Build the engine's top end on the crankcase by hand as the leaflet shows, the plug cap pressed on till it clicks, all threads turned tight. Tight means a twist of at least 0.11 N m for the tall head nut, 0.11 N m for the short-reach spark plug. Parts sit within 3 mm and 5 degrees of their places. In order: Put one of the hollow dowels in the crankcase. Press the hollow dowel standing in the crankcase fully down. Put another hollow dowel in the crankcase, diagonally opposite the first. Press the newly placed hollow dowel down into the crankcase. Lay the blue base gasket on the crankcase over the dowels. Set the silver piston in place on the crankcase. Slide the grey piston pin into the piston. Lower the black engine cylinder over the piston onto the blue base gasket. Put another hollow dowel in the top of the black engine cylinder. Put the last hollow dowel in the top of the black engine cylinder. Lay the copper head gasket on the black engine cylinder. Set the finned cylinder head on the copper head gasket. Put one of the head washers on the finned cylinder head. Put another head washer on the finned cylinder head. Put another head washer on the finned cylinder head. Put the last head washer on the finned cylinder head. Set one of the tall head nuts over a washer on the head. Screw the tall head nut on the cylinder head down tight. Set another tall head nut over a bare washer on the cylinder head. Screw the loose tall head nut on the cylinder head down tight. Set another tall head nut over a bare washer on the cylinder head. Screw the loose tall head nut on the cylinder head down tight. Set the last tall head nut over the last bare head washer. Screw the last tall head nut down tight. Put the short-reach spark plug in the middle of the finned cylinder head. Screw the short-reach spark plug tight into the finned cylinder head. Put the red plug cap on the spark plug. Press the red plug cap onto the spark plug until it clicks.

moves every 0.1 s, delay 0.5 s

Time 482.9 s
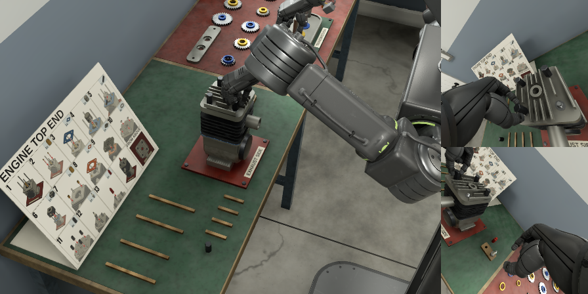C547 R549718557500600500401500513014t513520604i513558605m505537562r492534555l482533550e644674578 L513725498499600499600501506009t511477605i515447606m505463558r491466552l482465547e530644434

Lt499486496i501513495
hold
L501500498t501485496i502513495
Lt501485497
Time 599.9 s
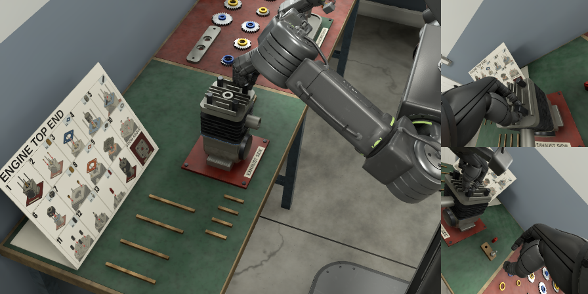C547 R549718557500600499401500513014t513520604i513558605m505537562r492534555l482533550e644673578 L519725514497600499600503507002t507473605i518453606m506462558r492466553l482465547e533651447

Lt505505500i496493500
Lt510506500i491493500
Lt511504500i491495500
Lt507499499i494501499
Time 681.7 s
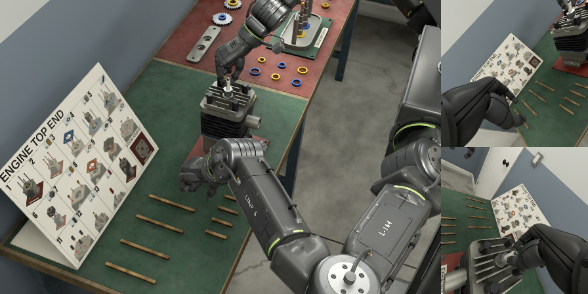C547 R509719510497600499404497474000t511531604i513548605m505537555r492534549l482533545e589650560 L495718424500600500579500439014t513480605i513442606m505464562r492466556l482467550e548675342

R501498500498546500500t506516494i500484493r499501499l500501499
R501498500498546500500e477489462
R502499501498545499500t507514495i500487495e478491461
R502499501499543499500t508513496i502489496m500500499r500501499e481489458
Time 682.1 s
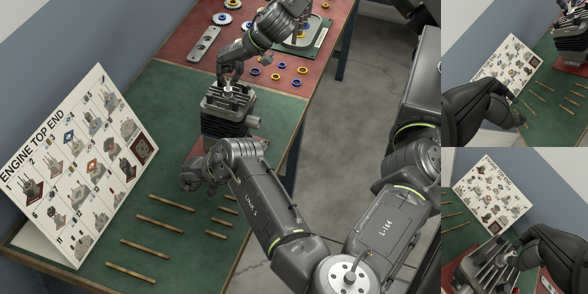C547 R509719510496600499403497525000t511531604i516548605m506538553r492534548l482534544e584647554 L495718424500600500579500439014t513480605i513442606m505464562r492466556l482467550e548675342

R502498500499531500500t507515495i502487495
R502498500500517500500r500501500
R502499500t505516494i502485494
Rt505517493i503484493
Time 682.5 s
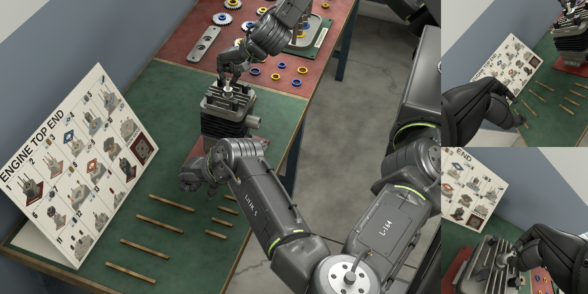C547 R509719510496600498428498570000t510531604i513548605m506538553r491535547l482535543e577644543 L495718424500600500579500439014t513480605i513442606m505464562r492466556l482467550e548675342

hold
hold
Rt502509497i501492497
Rt500499500i499500500
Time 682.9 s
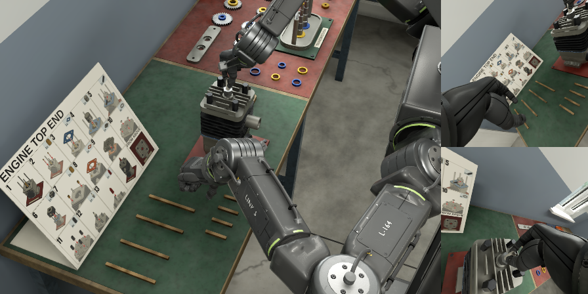C547 R509719510496600498458500591000t512531604i513549605m506538552r492536547l482535542e572641533 L495718424500600500579500439014t513480605i513442606m505464562r492466556l482467550e548675342

Ri500501500
Rt501498500i500501500
Rt501498500i500501500
Rt500497500i499502500
Rt500497500i500503499
Rt500497500m500500501
Ri500501500m500500502r500500503l500499501
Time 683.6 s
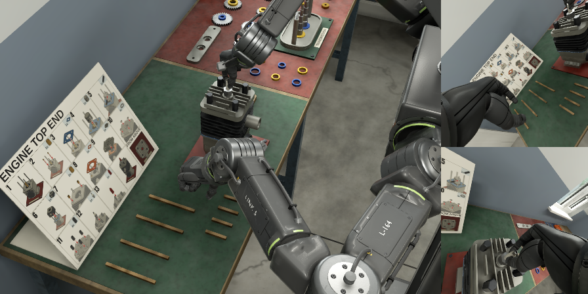C547 R509719510496600499461499592002t512529604i513550605m506538552r491536547l482535542e572641532 L495718424500600500579500439014t513480605i513442606m505464562r492466556l482467550e548675342

Rm500498506r500498505l500498504
R501499501500489500500m500499507r500497504l501497504e504497504
R501499501501470501500m500500504r500498504l501499505
R501499501502452501500m500500502r500499504
R502499501502442501500m500500502r500501503e527507546
R503499501502437501500r500500502l500500501
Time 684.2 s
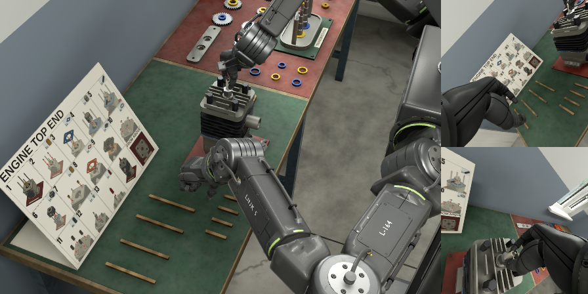C547 R509719510496600499461500592008t513525604i513554605m506538553r491536548l482535543e572641533 L495718424500600500579500439014t513480605i513442606m505464562r492466556l482467550e548675342

R503500501502436501500l500500501
R502499500502435501500m499500502e529526547
R502499500502435502500
R501499501502436502500
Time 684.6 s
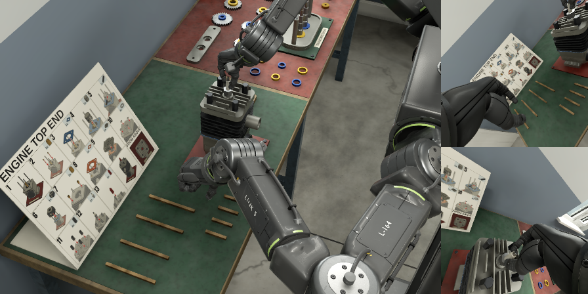C547 R509719510496600499439499579008t513525604i513554605m506537559r492534554l482533548e575640537 L495718424500600500579500439014t513480605i513442606m505464562r492466556l482467550e548675342

R500498501502438503500e512542530
R499498502501440503500e505557528
R500499502501439502500
R501499502500444502500
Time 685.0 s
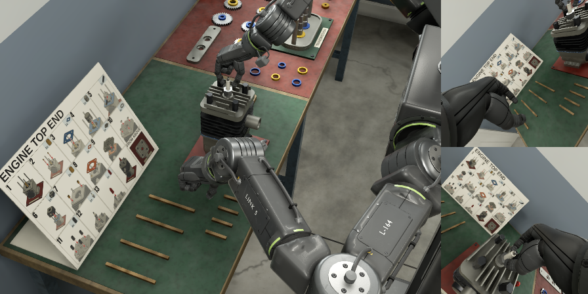C547 R509719510498600499402498519008t513525604i513554605m506536561r492534555l482533550e585645553 L495718424500600500579500439014t513480605i513442606m505464562r492466556l482467550e548675342

R501499500499461502500
hold
hold
hold
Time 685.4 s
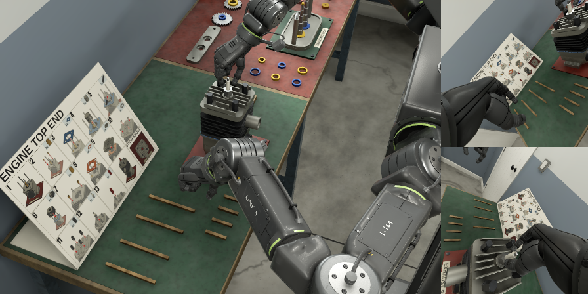C547 R509719509498600500409498458008t513525604i513554605m505536562r492534555l482533550e589657563 L495718424500600500579500439014t513480605i513442606m505464562r492466556l482467550e548675342

hold
hold
Rt500502500i500499500
Rt500505500i500496500
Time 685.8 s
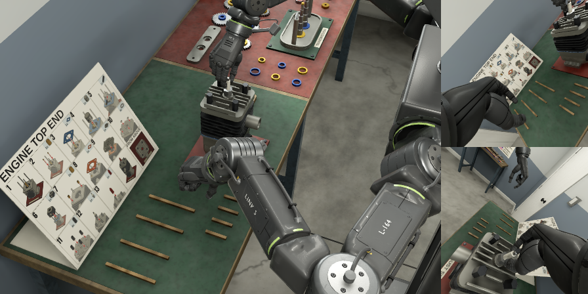C547 R509719510496600499446497416008t513525604i513554605m505536562r492534555l482533550e587670565 L495718424500600500579500439014t513480605i513442606m505464562r492466556l482467550e548675342

hold
Rt500505500i500495500
Rt500499500i501495500
Rt500499500i501495500
Rt501507498i501495498
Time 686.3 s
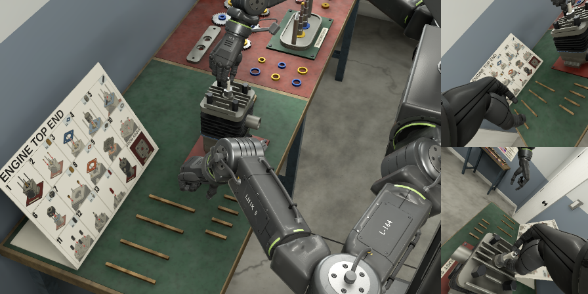C547 R509719510496600498448497415007t513525604i513554605m505536562r492534555l482533550e587670565 L495718424500600500579500439014t513480605i513442606m505464562r492466556l482467550e548675342

Rt501514496i502489495m500500498r500500498l500500498
R502500501500501500500t502520493i503483492m501500497
R502499501499512500500i503484493r500500497l501500498
R501499500499527499500i503483493m500500497l501501498
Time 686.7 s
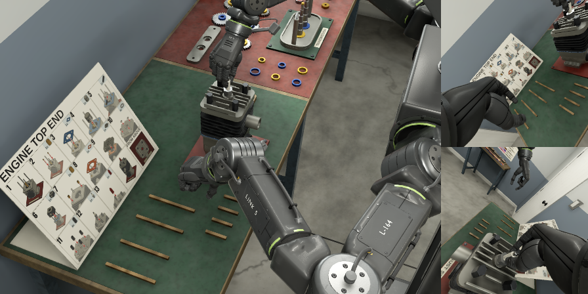C547 R509719510496600498448497415002t513528605i513549606m505536562r492534555l482533550e587670565 L495718424500600500579500439014t513480605i513442606m505464562r492466556l482467550e548675342

R502499500498539499500m500500497r500500498
R502499500498545500500r500500498l500500498e508463495
R501499501498547500500t505517494i501484493m500500497r500500498l500500498
R500499501498548500500
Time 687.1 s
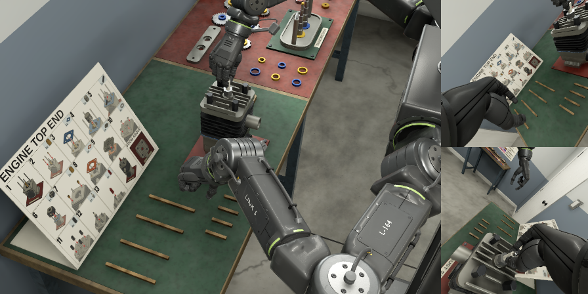C547 R509719510496600499448497415000t512530604i514548605m505537561r492534554l482533548e587670565 L495718424500600500579500439014t513480605i513442606m505464562r492466556l482467550e548675342

R500499501497548500500t507517493m500500498r500500498l500500498
R501499502497549501500m500500498r500500498l500501498e488482483
R501498501497549501500
R501499501498549501500
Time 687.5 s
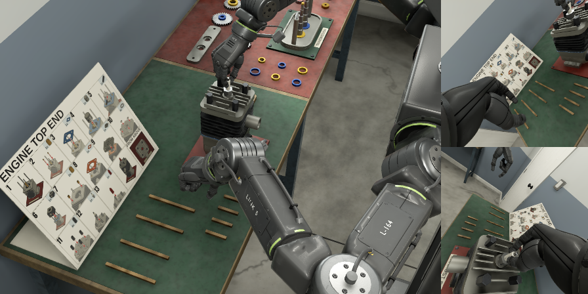C547 R509719509497600499421497439000t510531604i514547605m505537557r492534551l482534546e589663565 L495718424500600500579500439014t513480605i513442606m505464562r492466556l482467550e548675342

R501498501498549500500t505512496i501488495m500501499r500501499e476490473
R501499501498549500500t504507498i500494498
R502499500498549500500e474482461
R502499500498549500500r500501500e476474452
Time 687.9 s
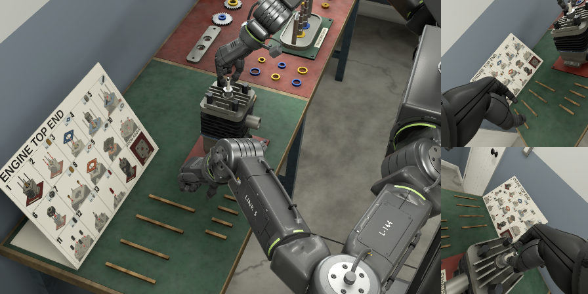C547 R509719509498600499402497482000t511531604i514547605m505537555r492533549l482534544e588654561 L495718424500600500579500439014t513480605i513442606m505464562r492466556l482467550e548675342

R502499500499548500500e478470445
R502498501499547500500e479479449
R502498501499536500500t503509498i502491497r499501500
Rt503510497i502489496r499501499
